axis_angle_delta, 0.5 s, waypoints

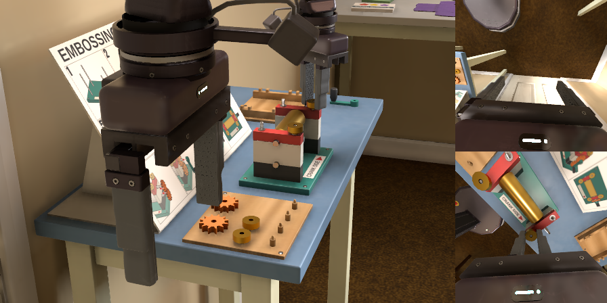R 499 -274 112, 0 0 -100, 83 -55 0, 23. L 433 420 243, 0 0 -100, 0 100 0, 110. Base. Camera 239 812 484, 34 -86 -39, -93 -35 -2

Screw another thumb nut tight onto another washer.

right position: 0.0 0.0 0.1; rotation: 0.00 0.00 -1.00 61.5; gripper: 1.5
left position: 0.0 0.0 0.0; rotation: 0.41 -0.91 0.11 0.1
base: 0.0 0.0 0.0
